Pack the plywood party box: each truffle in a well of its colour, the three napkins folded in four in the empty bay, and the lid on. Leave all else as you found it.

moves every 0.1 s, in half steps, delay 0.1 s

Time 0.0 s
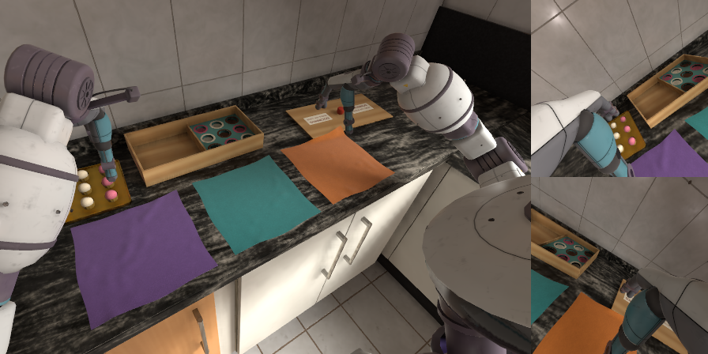C544 R560623448500600500452500588119t521486652i530630654m506630655e670630408 L420612376501600500548500412119t522514652i530370654m506370654e414622259

hold
Li499500500m500502500
Li497500500m500524498
Li494500500m500553482
Li493500499m502567454
Lm503550448
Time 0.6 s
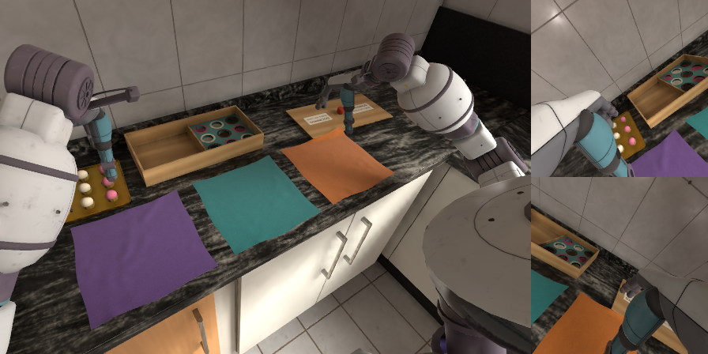C544 R560623448500600500452500588119t521486652i530630654m506630655e670630408 L420612376501600500548500412103t522514652i526371653m506409645e414622259

Lm502523462
Lm501506484
Lm500502492
Li499501500m500501494
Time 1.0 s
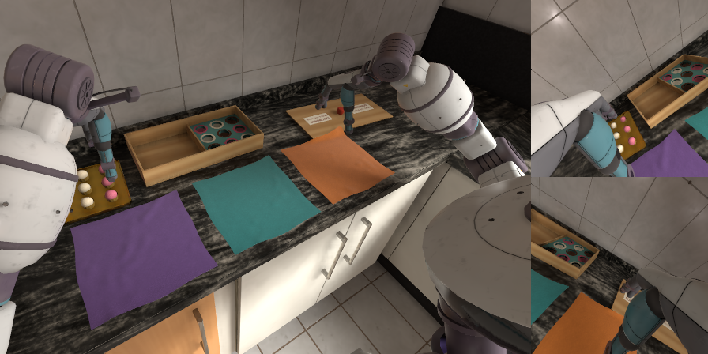C544 R560623448500600500452500588119t521486652i530630654m506630655e670630408 L420612376501600500548500412083t522514652i522374654m508445599e414622259

L496504501t500497501i499504501
L492510502t500493501i500507500
L484518503t500490501i500507499
L478524504500498500500t500489501i500508499
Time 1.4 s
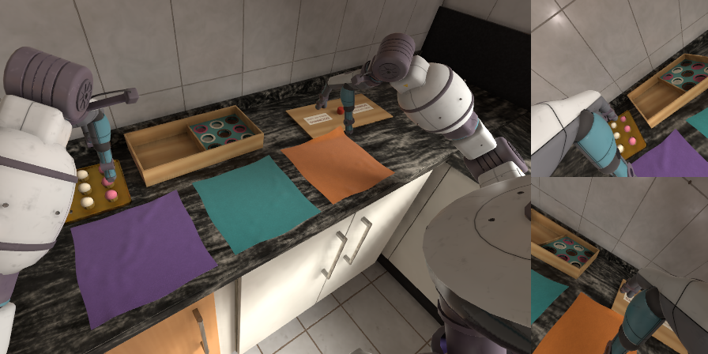C544 R560623448500600500452500588119t521486652i530630654m506630655e670630408 L419613376501600500548500412074t522509653i522382656m508446593e414622259

L476528505t500490500i500508499
L476530505500498500500t500489500i500509500
L474528503t500489500i500510500
L475528505500498500500t500489500i500511500
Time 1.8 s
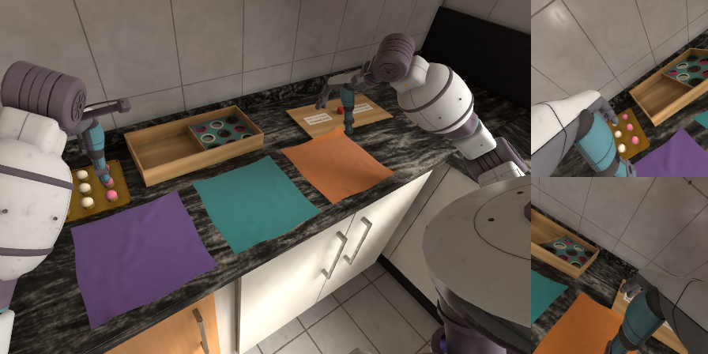C544 R560623448500600500452500588119t521486652i530630654m506630655e670630408 L413619377501600500549499413056t522496653i522393654m508446593e414624257

L475528505t500489500i500511500
L476530505500498502500t500490500i500510500
L475530505t500490500i500505500
L475528505500498500500t500501500i500501500
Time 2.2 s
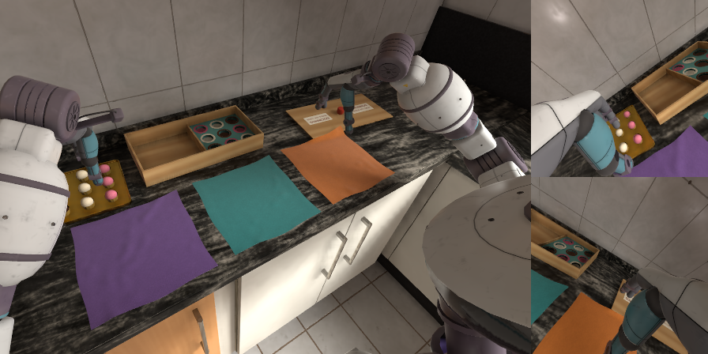C544 R560623448500600500452500588119t521486652i530630654m506630655e670630408 L408625378500600500550500413037t522483653i522405655m508446593e414627255

L474528503t500492499i501511499m500500498
L474530503500498500500t500501500i500501500m500499500
L475530505500498502500t500496500i500501500
L475528505500498502500t500493499i500504499m500499500
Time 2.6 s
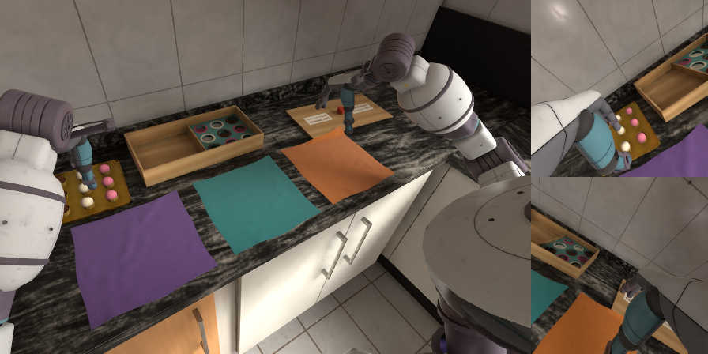C544 R560623448500600500452500588119t521486652i530630654m506630655e670630408 L402632379501600499551499414030t522479653i522410654m508446592e414629254

L476528505500498500500t500497500i500499500m500500501e500502490
L476528505500498500500
L475528505m500500501
L475530505502498500500
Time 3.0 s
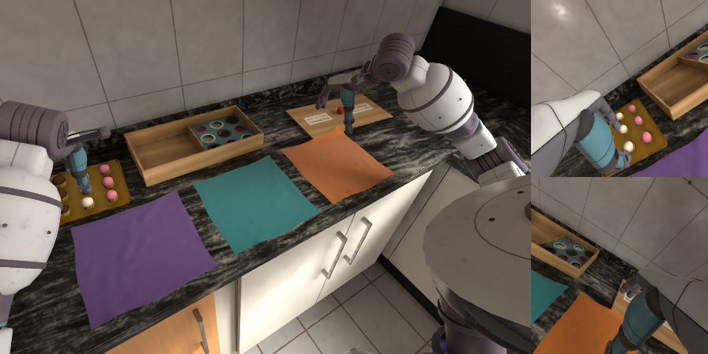C544 R560623448500600500452500588119t521486652i530630654m506630655e670630408 L397638380500600499552499415028t522476653i522409654m508446593e415630253

L476526505
L480522502500498502500
L484518503
L490514502
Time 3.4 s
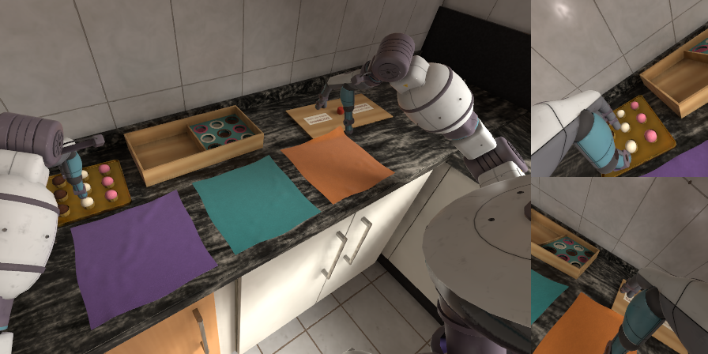C544 R560623448500600500452500588119t521486652i530630654m506630655e670630408 L392643381500600500553500415029t522476653i522408654m508445593e415632252

L494508501
L496502501500498500500
hold
hold
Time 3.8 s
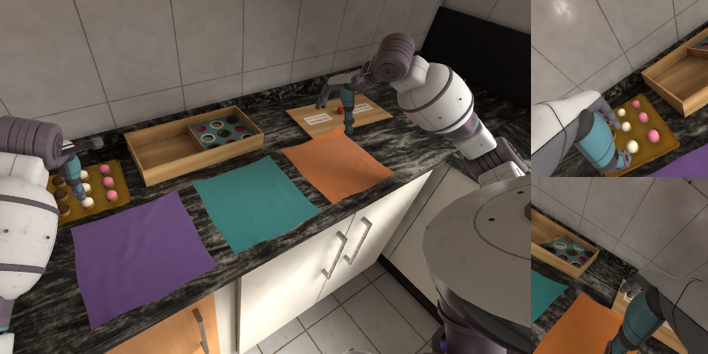C544 R560623448500600500452500588119t521486652i530630654m506630655e670630408 L391645381500600500554500416029t522476653i522408654m508445593e415632252

L502504500
L500518500
L498534500
L498544502
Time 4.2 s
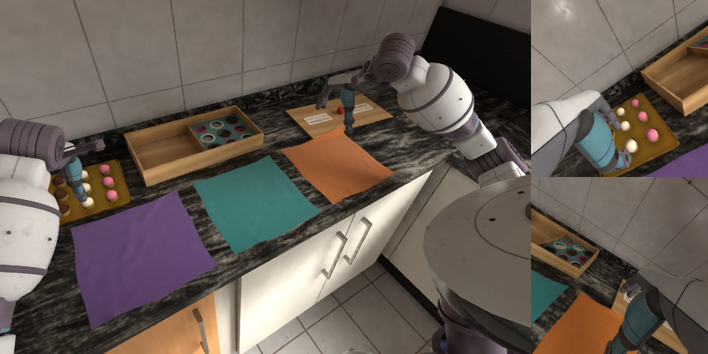C544 R560623448500600500452500588119t521486652i530630654m506630655e670630408 L391647381500600500554500416029t522476653i522408654m508445593e415633252

L500546502
L500544502
L498542500
L500526500
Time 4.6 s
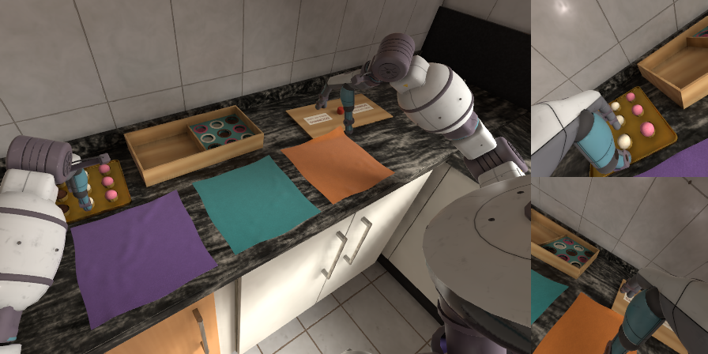C544 R560623448500600500452500588119t521486652i530630654m506630655e670630408 L391657381500600500554500416029t522476653i522408654m508445593e416636250

hold
hold
hold
Lt500496500i500502500
Lt500494500i500504500
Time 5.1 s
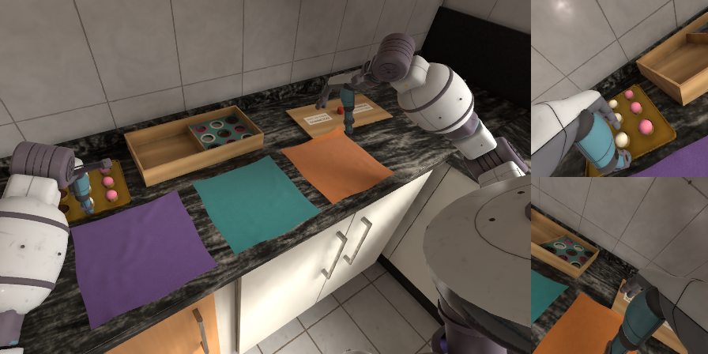C544 R560623448500600500452500588119t521486652i530630654m506630655e670630408 L391659381500600500554500416029t522476653i522408654m508445593e416637250

hold
Lt500495500i500504500
Lt500496500i500504500
Lt499496500i500504500
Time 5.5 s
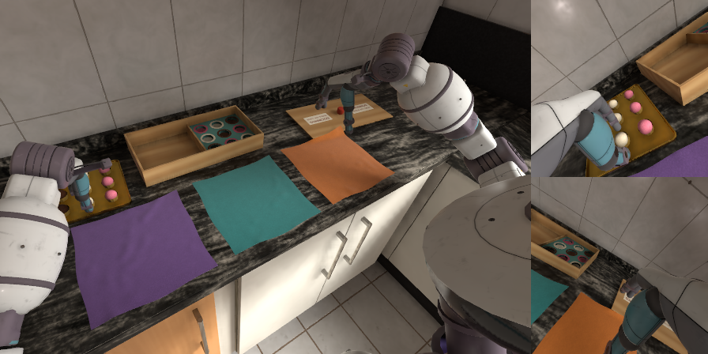C544 R560623448500600500452500588119t521486652i530630654m506630655e670630408 L391659381500600500554500416020t522469653i522412654m508445593e416637250

Lt499496500i500504500
Lt500496500i501504500
Lt500496500i500504500
Lt500500499i500501500
